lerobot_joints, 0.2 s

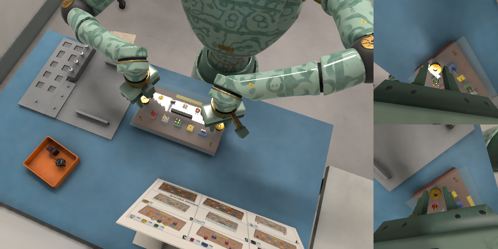R joints 76 42 -66 114 124 -130 -133, 460 -188 892, -1 0 -100, -91 40 1, 35. L joints 119 17 -118 101 125 -77 133, 475 58 891, 0 0 -100, 56 -83 1, 35. Torso joints 256. Base. Camera 811 73 1671, -37 -13 -92, -31 95 -1
{"right_j1.pos": 76.3, "right_j2.pos": 42.4, "right_j3.pos": -65.6, "right_j4.pos": 113.7, "right_j5.pos": 123.6, "right_j6.pos": -130.5, "right_j7.pos": -133.1, "right_grip.pos": 32, "left_j1.pos": 118.5, "left_j2.pos": 17.4, "left_j3.pos": -117.7, "left_j4.pos": 101.1, "left_j5.pos": 124.7, "left_j6.pos": -77.1, "left_j7.pos": 133.0, "left_grip.pos": 32, "t1.pos": 256.4, "forward.pos": 0.0, "left.pos": 0.0, "turn_left.pos": 0.0}

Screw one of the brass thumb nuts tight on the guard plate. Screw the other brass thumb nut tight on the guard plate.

{"right_j1.pos": 76.3, "right_j2.pos": 42.4, "right_j3.pos": -65.6, "right_j4.pos": 113.5, "right_j5.pos": 123.7, "right_j6.pos": -130.5, "right_j7.pos": -133.2, "right_grip.pos": 0, "left_j1.pos": 118.6, "left_j2.pos": 17.4, "left_j3.pos": -117.7, "left_j4.pos": 101.2, "left_j5.pos": 124.8, "left_j6.pos": -77.1, "left_j7.pos": 133.0, "left_grip.pos": 0, "t1.pos": 256.4, "forward.pos": -0.1, "left.pos": 0.0, "turn_left.pos": 0.0}
